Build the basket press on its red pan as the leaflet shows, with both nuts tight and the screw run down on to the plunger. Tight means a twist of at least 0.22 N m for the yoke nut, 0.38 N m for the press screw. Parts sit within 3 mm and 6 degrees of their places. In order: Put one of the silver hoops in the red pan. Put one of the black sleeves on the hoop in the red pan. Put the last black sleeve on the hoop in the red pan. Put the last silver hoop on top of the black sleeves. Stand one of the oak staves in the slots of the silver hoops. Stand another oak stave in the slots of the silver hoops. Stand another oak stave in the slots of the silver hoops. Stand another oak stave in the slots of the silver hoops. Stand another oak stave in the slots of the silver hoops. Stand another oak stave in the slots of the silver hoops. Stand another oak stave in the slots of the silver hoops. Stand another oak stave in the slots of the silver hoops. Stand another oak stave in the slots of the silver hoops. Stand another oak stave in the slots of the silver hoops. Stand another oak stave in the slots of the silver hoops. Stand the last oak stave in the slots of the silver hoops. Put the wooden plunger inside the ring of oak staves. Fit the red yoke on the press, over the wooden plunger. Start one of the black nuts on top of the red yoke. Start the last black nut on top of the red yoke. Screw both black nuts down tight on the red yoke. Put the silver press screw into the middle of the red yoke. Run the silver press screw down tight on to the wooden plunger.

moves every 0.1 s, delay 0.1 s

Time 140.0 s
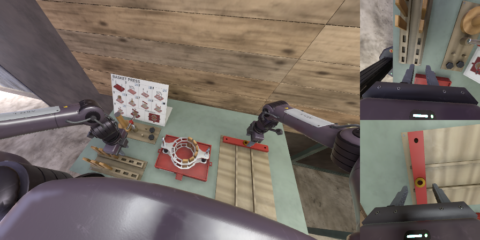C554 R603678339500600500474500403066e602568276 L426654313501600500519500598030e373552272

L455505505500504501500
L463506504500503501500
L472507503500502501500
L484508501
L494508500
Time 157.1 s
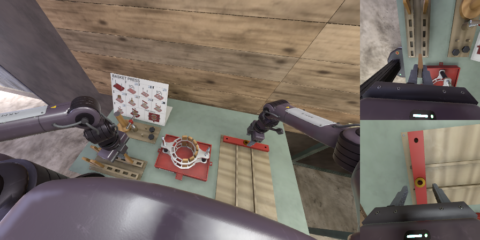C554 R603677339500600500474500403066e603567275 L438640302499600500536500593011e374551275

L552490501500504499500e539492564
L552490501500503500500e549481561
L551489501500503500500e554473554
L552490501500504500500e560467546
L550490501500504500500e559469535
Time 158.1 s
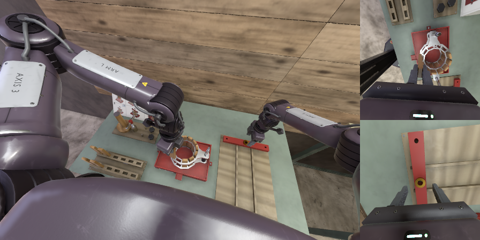C554 R603676339500600500474500403066e602567275 L492629304499600500549500587011e427532321

L506507500
L500506500
hold
hold
hold
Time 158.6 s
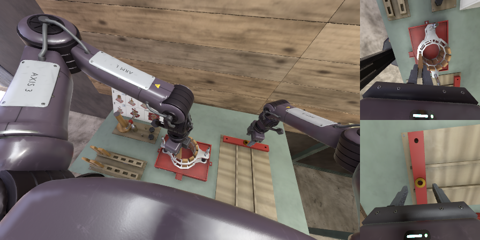C554 R603677338500600500474500403066e603567275 L497631305500600500549500587011e432533322

hold
hold
hold
L498500499
hold
hold
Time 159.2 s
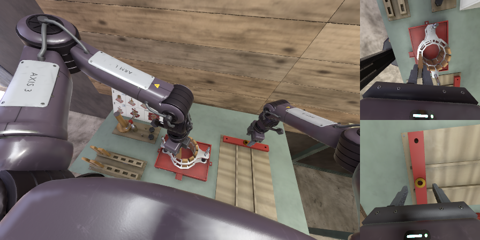C554 R603677338500600500474500403066e602567275 L496631305500600500549500587011e432533322

L499501499
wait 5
L499506499500501499500
L499512499
L499518499
L499523499
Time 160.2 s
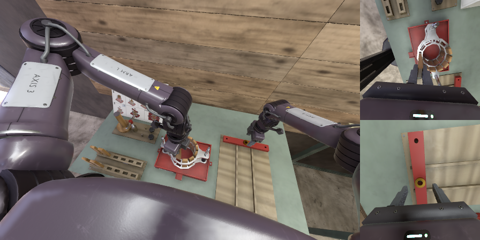C554 R603677339500600500474500403066e603567275 L496635305501600500550500587011e431534323

L500524499
L499522499
L499525499e506512502
L499530499e508515502
L499533499e507518503
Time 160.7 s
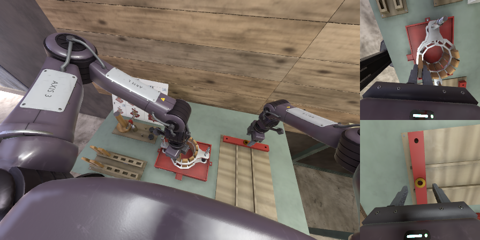C554 R603676338500600500474500403066e603566275 L496648305501600500550499587011e434541324

L499534499e507520502
Re497502502 L499530499e506516501
L499523499
L499514499
L499510499
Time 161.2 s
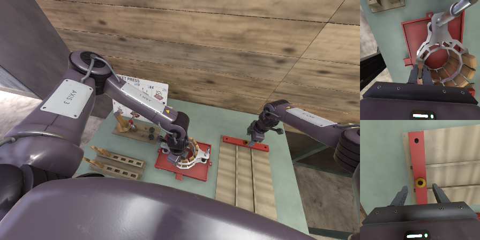C554 R603677339500600500474500403066e602567275 L496663305501600500550500587011e438552325

L499505499
hold
hold
L499501499500500500519
hold
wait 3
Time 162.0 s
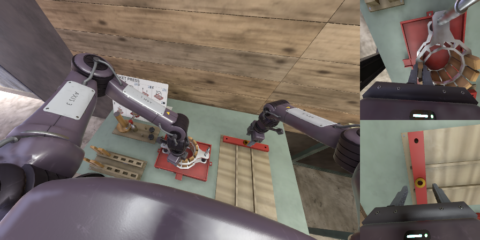C554 R603677338500600500474500403066e602567275 L496665305501600500550500587013e438554325

hold
L499499499
L499494499
L499487499
L499477499
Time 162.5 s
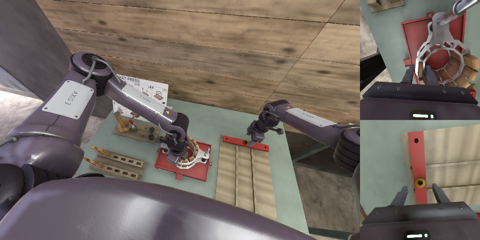C554 R603677338500600500474500403066e602567275 L496663305501600500550500587030e438553325

L496469500
L485472502500499500500e480477496
L471480503500498500500
L458490504500497500500
L449498506500497500500
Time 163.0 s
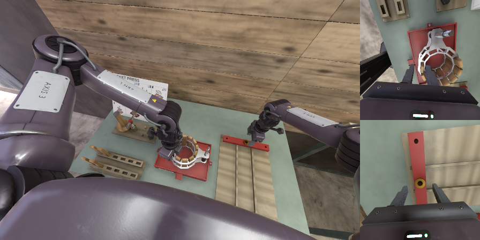C554 R603676338500600500474500403066e603567275 L487649306501600500548499588030e428542323

L446503507500496500500e439505474
L447504507500496500500e439514467
L447505506500496501500e442517460
L447505506500496501500e448516453
L446504506500496500500
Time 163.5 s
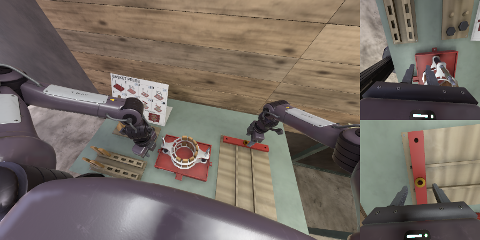C554 R603677338500600500474500403066e603567275 L459651310501600500542500591030e396548307

L447503506500496500500
L448503507501496501500
L448504507501497501500
L448504507500497500500
L447504506500496500500
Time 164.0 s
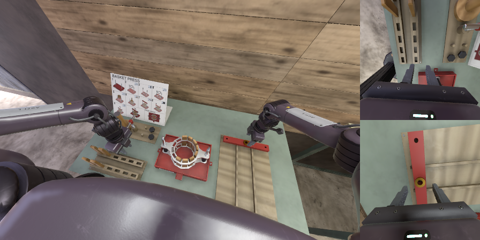C554 R603676339500600500474500403066e603567275 L430652314501600500536499593030e376551278

L447503506500496501500
L449503506500496501500e495504473
L451504506500496501500e497505479
L454504506500497501500
L461506504500498500500
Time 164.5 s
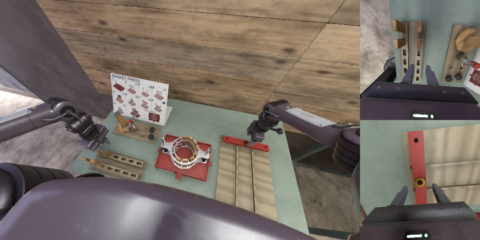C554 R603677339500600500474500403066e603567275 L401654318500600500529500596030e371554259

L471508503500498500500
L483508501
L493508500501499501500
hold
hold
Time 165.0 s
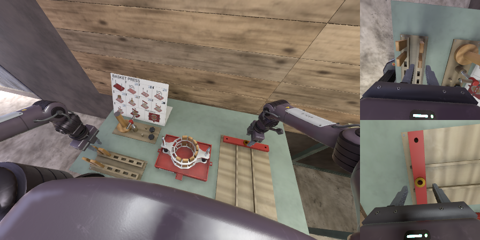C554 R603677339500600500474500403066e603567275 L390658320500600500526500597030e371554257

L501500499
hold
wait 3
L503500499
hold
hold
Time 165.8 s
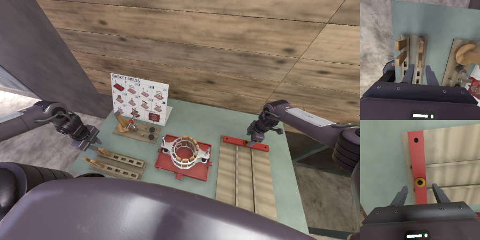C554 R603677339500600500474500403066e603567275 L390658320500600500526500597030e371554257

hold
L501507499
L502515499
L502522499
L501526498
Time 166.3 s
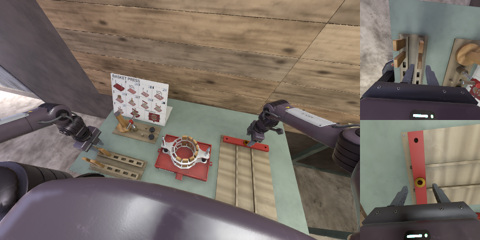C554 R603677339500600500474500403066e603567275 L391663320500600500526500597030e371553260

L501521499
L500513499
L501506498500500500500
hold
hold
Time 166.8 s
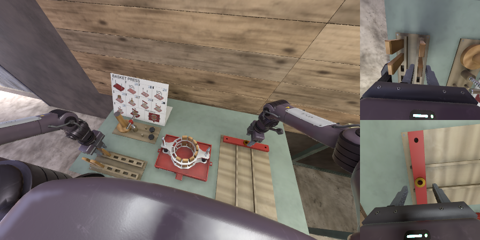C554 R603677339500600500474500403066e603567275 L391671320500600500526500597030e372553266

hold
L500501500500500500470
hold
hold
hold
hold
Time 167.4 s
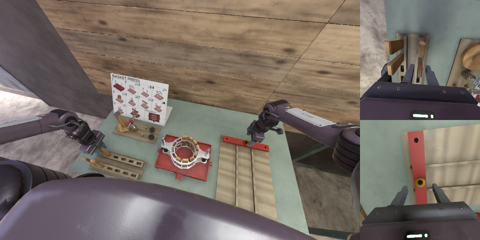C554 R603677339500600500474500403066e603567275 L391671320500600500526500597029e372553266

hold
L501500499
hold
L501496499
L501490499
L500479499e497497490
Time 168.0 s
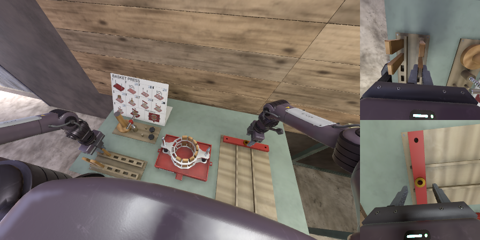C554 R603677339500600500474500403066e603567275 L391670320500600500526500597011e372553266

L500466498
L506460499500499500500
L515462502500497500500
L528469506500494500500
L542478509500491500500
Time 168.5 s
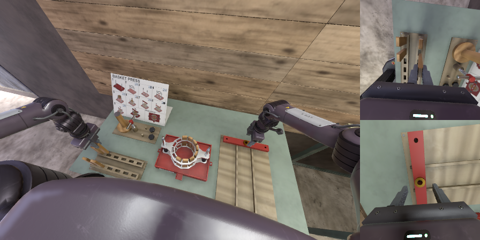C554 R603677339500600500474500403066e603568276 L394653321500600500524500597011e371552258

L551485511500490500500
L553488512499489500500
L553489511499488500500
L554490511500488500500
L554490510501489500500
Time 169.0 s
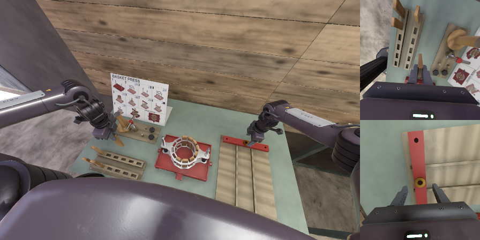C554 R603677339500600500474500403066e603568275 L420644327500600499505501600011e374551274

L554489510500489500500
L553489511500488499500
Re498501502 L553490512500488499500e533493544
L553490511500489500500e540486544
L554489510500489500500e544477541
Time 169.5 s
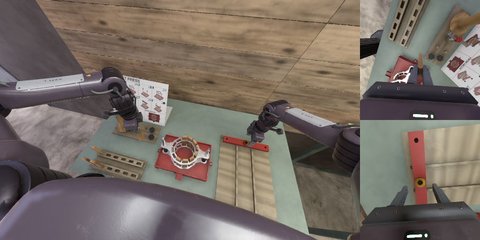C554 R603677339500600500474500403066e603567275 L449638333500600500483500599011e388549299

L554489508500488500500e548473536
L553489504501488500500e550474530
L552490499501489500500e548481524
L551490494500489499500e545489519
L546493491500490499500e540490514
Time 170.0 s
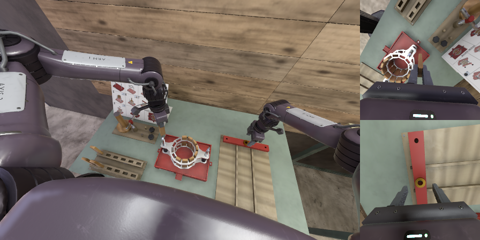C554 R603677338500600500474500403066e603567275 L478631337499600500462500593011e413536317

L537497490500492499500e538491510
L525502492500494500500e527494506
L513506495
L504507497500499499500
hold
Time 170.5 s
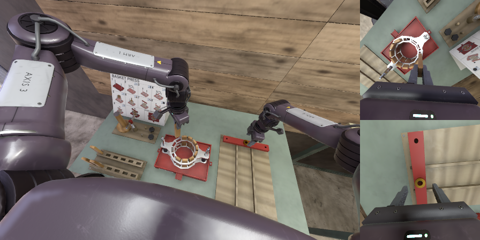C554 R603676338500600500474500403066e602567275 L496630333499600500450500587011e429532322

hold
hold
L500500499
hold
hold
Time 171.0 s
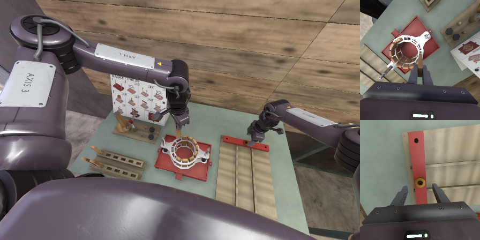C554 R603676338500600500474500403066e603567275 L497631333500600500450500587011e429533322

hold
hold
L497501500
hold
hold
hold
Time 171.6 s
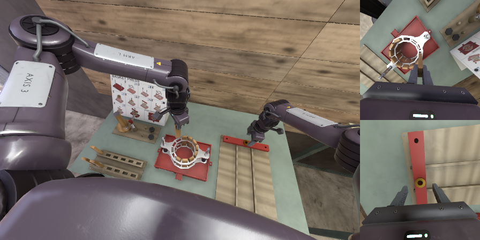C554 R603676338500600500474500403066e603567275 L496631333500600500450500587011e429533321

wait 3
Re493499505 L500505498501500500500
L501511498
L501519499501500500500
L500525499501500500500
L500523499
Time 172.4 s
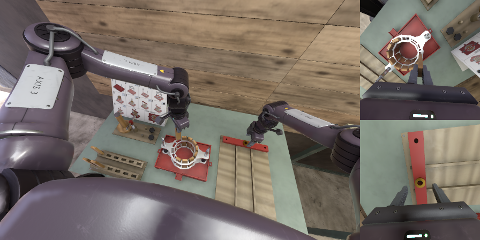C554 R603678338500600500474500403066e602568275 L497639333500600501450499587011e430536323

L499521499
L499525499
L499530499
L499534499e509515503
L499534499
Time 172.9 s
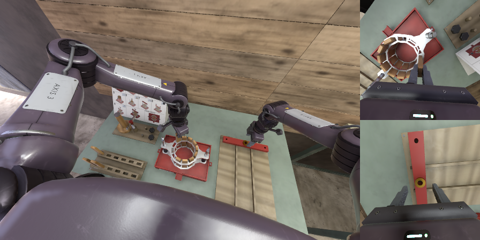C554 R603678338500600500474500403066e602568275 L497653333500600502450499587011e433545324

L499529499
L499522499
L499515498
L499510498
L499506498
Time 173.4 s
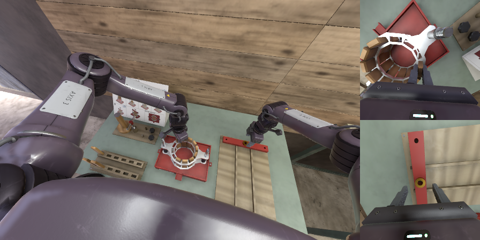C554 R603679338500600500474500403066e602569275 L497666333500600502450499587011e437553324

hold
hold
hold
L499500498500500500519
hold
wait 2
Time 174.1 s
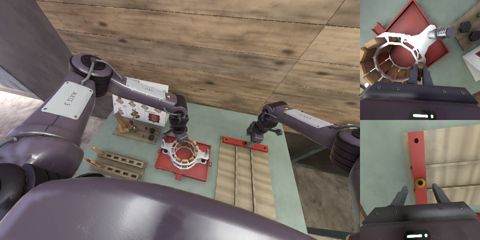C554 R603679338500600500474500403066e602568275 L497667333500600502450498587018e437554324

hold
L499500500
L499497500
L499491500
L499479499
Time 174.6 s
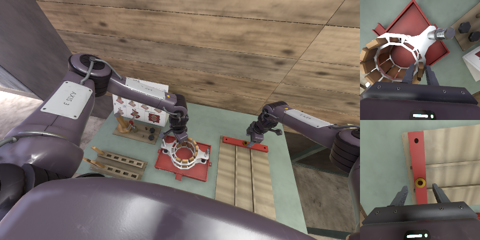C554 R603679338500600500474500403066e601569275 L496666333500600502450499587030e437553324

Re497501503 L498466498e493478499
L495458497500501500500e488471497
L490455496500502500500
L480459493499504500500
L467467490499507500500
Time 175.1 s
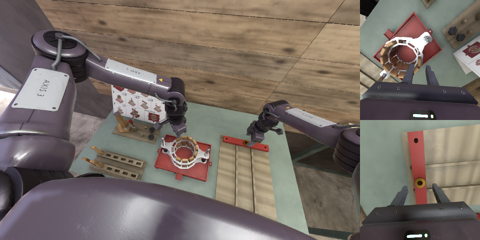C554 R603677338500600500474500403066e602567275 L493643332501600502452499588030e430540323

L456480488500509501500
L450495486500510501500e456493481
L447505485499510500500e456499477
L448510485499510500500e451510472
L448512485500510500500e453519467
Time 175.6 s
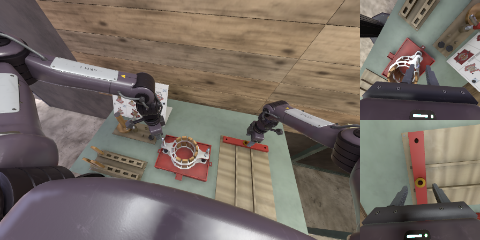C554 R603678338500600500474500403066e602568275 L468638325501600501468499595030e406535313

L447512484500510501500e455519462
L447511484500511501500e457521455
L448511484500511500500e461521449
L448512485500510500500e466520446
L449512485500510501500e474517445
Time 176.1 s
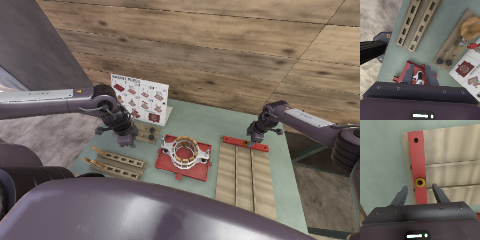C554 R603678339500600500474500403066e602568275 L440644318501600501488499599030e381547288

L448512484500511501500e480514445
L448511485500511501500e486509447
L448511485500511501500e491503451
L449511485500511500500e496502455
L449511485500510500500e499501460
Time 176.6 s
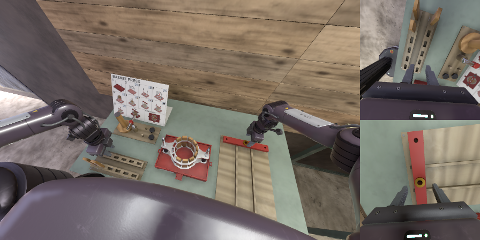C554 R603678339500600500474500403066e602568276 L411651310500600500508500600030e371554257

L451511485500510501500e501501467
L457511487500509501500
L466512490500508501500
L477512493500505501500
L489511496501503500500
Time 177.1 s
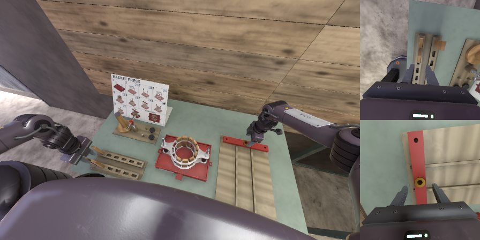C554 R603678339500600500474500403066e602568276 L388657304500600500524500597030e371553241

R501501499 L497507498
L500503498
hold
hold
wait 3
L502500499
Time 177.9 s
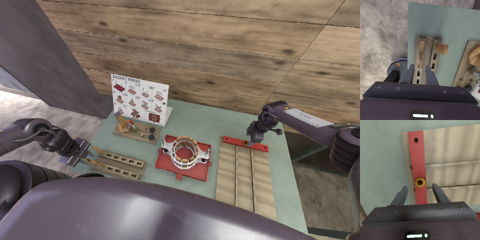C554 R603678339500600500474500403066e602568276 L386659303500600500526500597030e371553240

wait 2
L501501499
hold
L501502499
L501506499
L501512500
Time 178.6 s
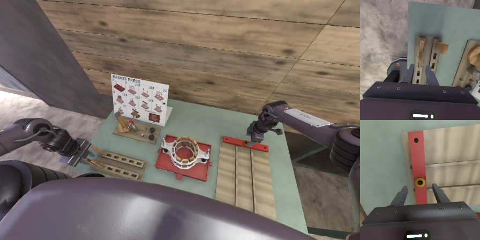C554 R603678339500600500474500403066e602568276 L386660303500600501526500597030e371553240

L501519500499500500500e499505515
L500522500e498501517
L500520500e499497520
L501516498e499494517
L501511498e499495512
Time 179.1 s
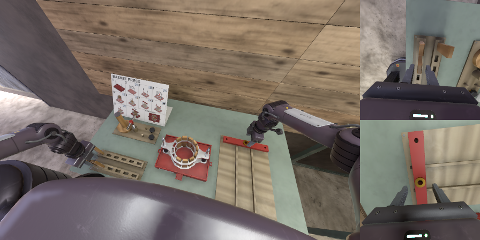C554 R603678339500600500474500403066e602568276 L386669304500600499526501597030e370553248

L501505499e500497508
L501502499
hold
hold
hold
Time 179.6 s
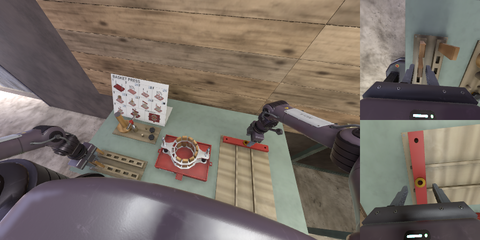C554 R603678339500600500474500403066e602568276 L386672303500600499526501597030e370552251

L501500499501500500470
hold
hold
hold
hold
hold
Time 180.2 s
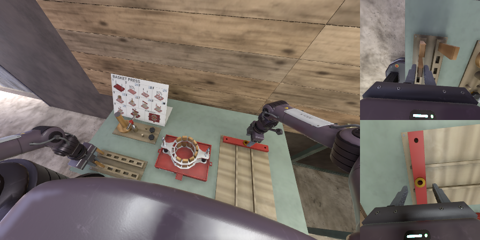C554 R603678339500600500474500403066e602568276 L386672303500600500526500597013e370551251

hold
hold
L500497499
L500491499
L501481499
L502470499
